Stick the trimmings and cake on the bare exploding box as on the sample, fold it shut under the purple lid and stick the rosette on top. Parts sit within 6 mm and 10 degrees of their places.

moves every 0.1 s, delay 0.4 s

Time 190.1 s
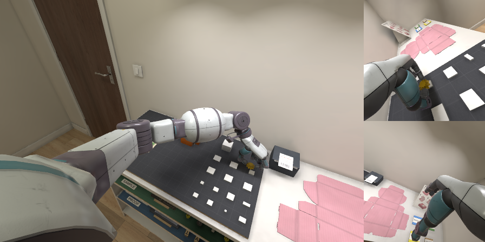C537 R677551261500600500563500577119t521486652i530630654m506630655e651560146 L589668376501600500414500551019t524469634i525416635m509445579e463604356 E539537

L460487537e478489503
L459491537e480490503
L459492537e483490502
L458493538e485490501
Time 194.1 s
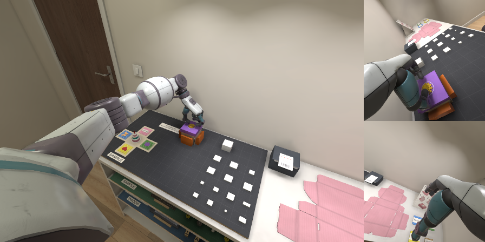C537 R677550261500600500563500577119t521486652i530630654m506630655e652560146 L524654436500600500414500551020t524470633i525414635m509446591e441587363 E539537

hold
L500503500500500500500
L500502500
L500498499t500501501
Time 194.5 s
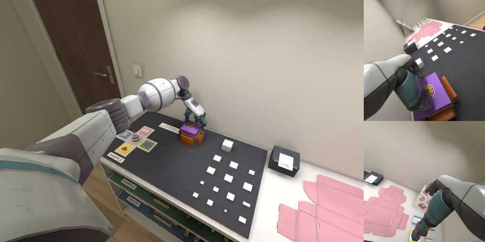C537 R677550261500600500563500577119t521486652i530630654m506630655e651560146 L525655436500600500414500551020t524470633i525414635m509445592e442587363 E539537

L500494499
L500488500
L500483500
L500479500e494489502
L500478500
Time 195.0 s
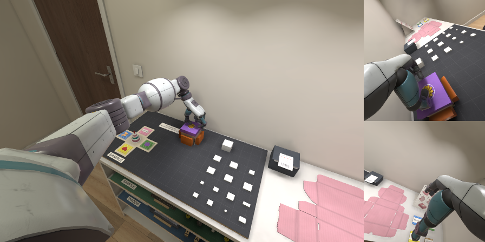C537 R677551261500600500563500577119t521486652i530630654m506630655e651560146 L525655436500600500414500551020t524470633i525414635m509445593e441587363 E539537

L500484500
hold
hold
hold
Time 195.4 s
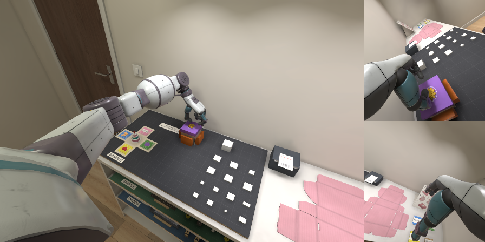C537 R677550261500600500563500577119t521486652i530630654m506630655e651560146 L525649435500600500414500551021t524471634i525414635m509445593e440585363 E539537

hold
hold
L498489500t500503500i499497500
L493477499t500506501i499493501
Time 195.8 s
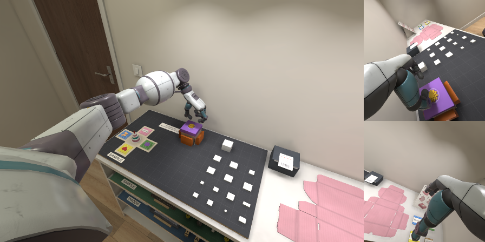C537 R677550261500600500563500577119t521486652i530630654m506630655e651560146 L525645435500600500414500551021t524471634i525414635m509445593e439583364 E539537

L482468496t498509506i498491506
L470468491t496510512i498493510
L459471489t498510515i498493514
L452476487t500505511i499497510e451485489
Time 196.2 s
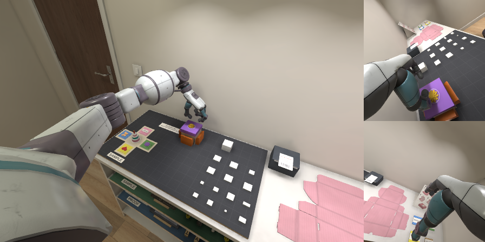C537 R677550261500600500563500577119t521486652i530630654m506630655e651560146 L524642435500600500414500551024t524472634i525412636m509445593e438583364 E539537

L448484486t501503506
L447488486t500503502i499497502
L451492487499500500500t500502500
L456495488t500499500
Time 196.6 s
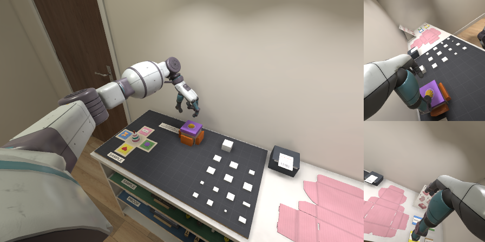C537 R677550261500600500563500577119t521486652i530630654m506630655e651560146 L508628431500600501414500551043t521486650i522400651m509445593e419576361 E539537

L465498490t500499500
L475499493t500500501
L487500497t500501500
hold
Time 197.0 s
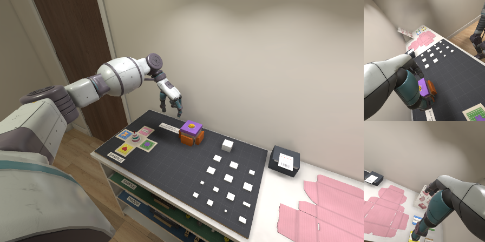C537 R677550261500600500563500577119t521486652i530630654m506630655e651560146 L488624426500600501414500551046t522487652i521397653m509445593e401571354 E539537

hold
hold
hold
hold
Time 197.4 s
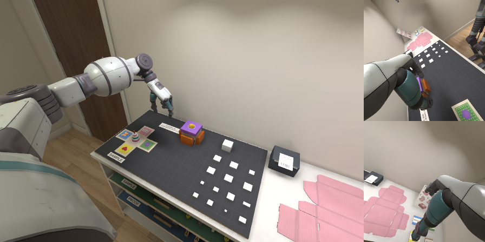C537 R677550261500600500563500577119t521486652i530630654m506630655e651560146 L481624424500600501414500551046t522487652i521397653m509445593e395569351 E539537

hold
L500500500
hold
hold
hold
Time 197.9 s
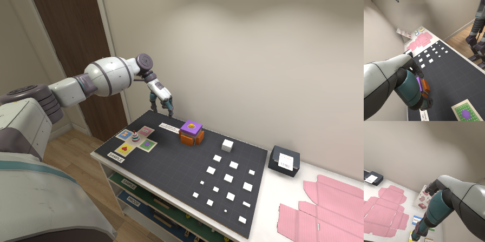C537 R677550261500600500563500577119t521486652i530630654m506630655e651560146 L481624424500600500414500551046t521488652i521397653m509445593e396569351 E539537

hold
hold
hold
hold
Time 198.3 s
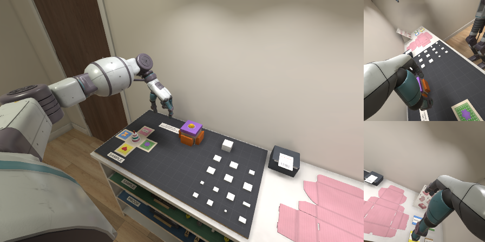C537 R677550261500600500563500577119t521486652i530630654m506630655e651560146 L481624424500600500414500551046t521488652i521397653m509445593e395569351 E539537

hold
hold
hold
hold
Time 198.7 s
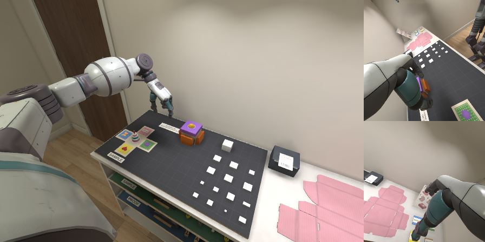C537 R677550261500600500563500577119t521486652i530630654m506630655e651560146 L481624424500600500414500551046t521488652i521397653m509445593e396569351 E539537

done
